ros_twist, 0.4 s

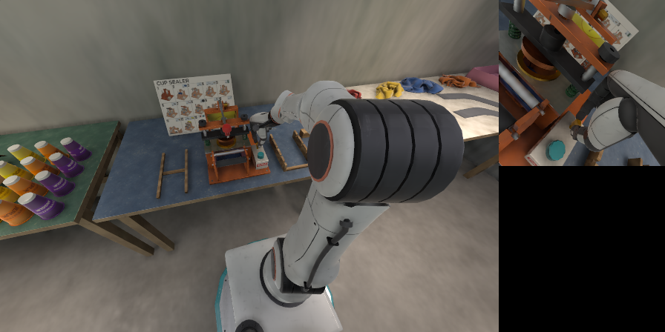R 593 -61 112, 3 1 -100, 97 24 3, 3, tips 21 49 176, 23 82 178, 9 64 89, -15 61 80, -31 60 72. Base. Head -15 50. Camera 15 136 658, 62 -17 -77, -26 -97 0

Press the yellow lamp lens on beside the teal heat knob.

twist: {linear: {x: 0.001, y: 0.000, z: -0.021}, angular: {x: 0.00, y: 0.00, z: 0.00}}
gripper: {position: 0.000}
thumb: {thumb_x: 0.000, thumb_y: 0.000, thumb_z: 0.000}
index: {index_x: 0.000, index_y: 0.000, index_z: 0.000}
middle: {middle_x: 0.000, middle_y: 0.000, middle_z: 0.000}
ring: {ring_x: 0.000, ring_y: 0.000, ring_z: 0.000}
little: {little_x: 0.000, little_y: 0.000, little_z: 0.000}
cmd_vel: {linear: {x: 0.000, y: 0.000}, angular: {z: 0.000}}
head: {pan: 0.00, tilt: 0.00}
